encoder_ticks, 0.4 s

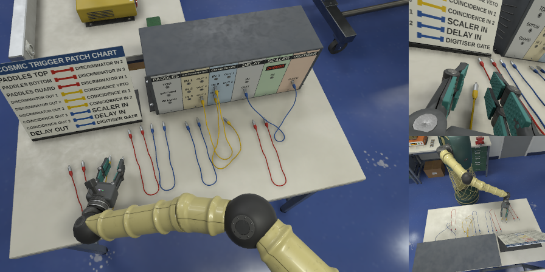R joints 92 3 54 60 42 87 120, 1034 -71 59, 64 -69 -34, -74 -68 0, 40. Torso joints 680. Camera 594 -68 989, 31 -31 -90, -67 -74 2
3090,2083,2668,2729,2529,3039,3416,40,680

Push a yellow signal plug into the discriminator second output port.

3079,2095,2658,2724,2512,3009,3420,25,680
